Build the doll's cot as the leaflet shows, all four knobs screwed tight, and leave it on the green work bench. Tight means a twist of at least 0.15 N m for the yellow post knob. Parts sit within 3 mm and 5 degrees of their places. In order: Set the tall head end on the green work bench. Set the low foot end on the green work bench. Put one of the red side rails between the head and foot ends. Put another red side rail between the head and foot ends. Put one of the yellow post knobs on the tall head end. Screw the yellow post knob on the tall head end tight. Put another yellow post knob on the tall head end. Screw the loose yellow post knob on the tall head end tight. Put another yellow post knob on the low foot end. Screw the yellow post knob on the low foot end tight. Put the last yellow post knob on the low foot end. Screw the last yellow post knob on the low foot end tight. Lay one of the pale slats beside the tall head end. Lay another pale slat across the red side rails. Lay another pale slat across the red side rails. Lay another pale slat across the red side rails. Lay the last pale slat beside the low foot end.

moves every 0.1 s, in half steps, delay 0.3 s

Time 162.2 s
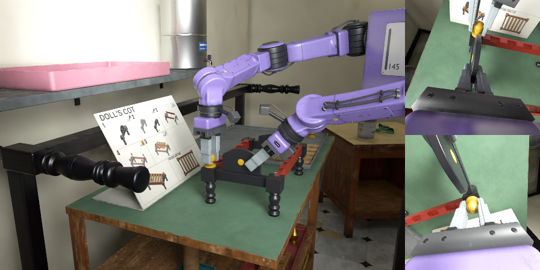C514 R501575487500600501433500425026e555505549 L527575474436571531543499590014e624511405

R502500502500638500500
R502500500500638500500
R502500500500638500500
R502500500500640500500
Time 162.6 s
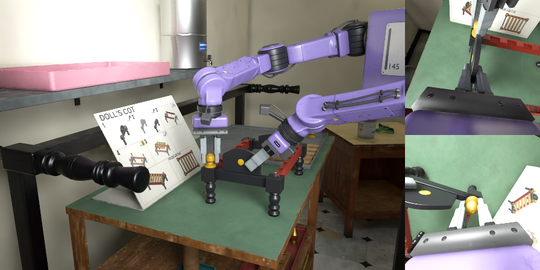C514 R501576487500600500401500517026e555508549 L527575474437571531543500590014e624511405

R502500500498640500500
R502500498498638500500e506520501
R504500498498638500500
R504500498498638500500
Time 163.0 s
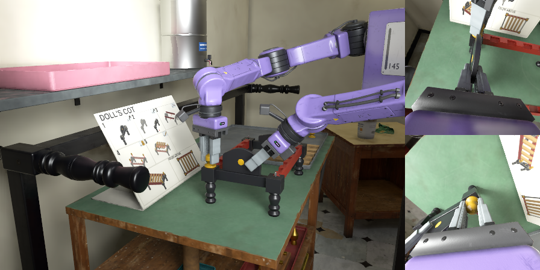C514 R500576487500600501451499587026e556510549 L527575474437571531544500590014e624511405

R502500498498638500500
R502500496498638498500
R502500496498640498500e507522491
R502500498500640500500
